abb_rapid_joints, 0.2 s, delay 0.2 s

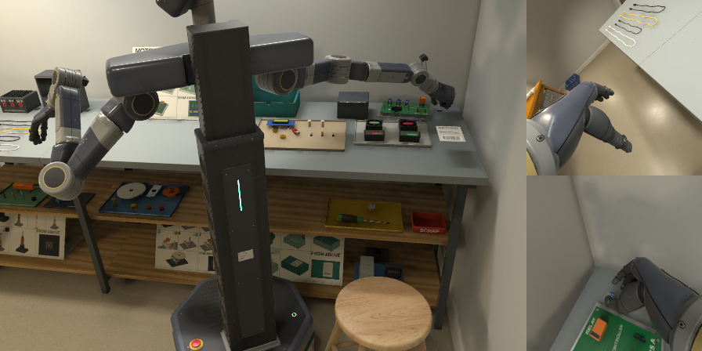R joints 68 79 90 27 -67 -33 27, 214 -937 836, 50 -31 -81, -52 -85 0, 15, tips 15 27 124, 14 70 125, 7 43 74, -10 40 66, -21 39 59. L joints -73 -59 125 131 48 -113 45, 273 469 943, 0 1 -100, -58 -82 -1, 96, tips 15 12 123, 21 -106 124, 4 -106 125, -13 -107 122, -28 -104 102. Torso joints 478. Base. Camera -1222 242 1545, 83 -25 -50, -32 -95 -6
T_ROB_R: MoveAbsJ [68.4,79.3,90.0,26.8,-67.4,-32.5,27.2], vmax, fine, tool0;
T_ROB_R: g_MoveTo 15.0;
T_ROB_R: Set_thumb [15.0,26.9,124.3];
T_ROB_R: Set_index [14.1,70.2,125.4];
T_ROB_R: Set_middle [6.5,43.4,74.3];
T_ROB_R: Set_ring [-10.0,40.2,66.2];
T_ROB_R: Set_little [-21.1,39.4,59.2];
T_ROB_L: MoveAbsJ [-73.1,-59.3,125.2,130.6,47.6,-113.0,44.7], vmax, fine, tool0;
T_ROB_L: g_MoveTo 96.0;
T_ROB_L: Set_thumb [15.0,12.0,123.1];
T_ROB_L: Set_index [21.1,-105.7,124.2];
T_ROB_L: Set_middle [4.0,-106.2,125.3];
T_ROB_L: Set_ring [-12.5,-106.9,121.5];
T_ROB_L: Set_little [-28.1,-104.4,102.2];
Set_torso [478.3];
Set_base [0.0,0.0,0.0];

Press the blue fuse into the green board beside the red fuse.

T_ROB_R: MoveAbsJ [68.7,78.9,89.9,26.3,-67.5,-32.1,27.5], vmax, fine, tool0;
T_ROB_R: Set_thumb [14.7,27.3,124.3];
T_ROB_R: Set_index [9.2,68.3,124.7];
T_ROB_R: Set_ring [-10.1,40.4,65.6];
T_ROB_R: Set_little [-21.7,39.2,59.2];
T_ROB_L: MoveAbsJ [-72.9,-59.1,125.0,130.7,47.4,-112.9,44.6], vmax, fine, tool0;
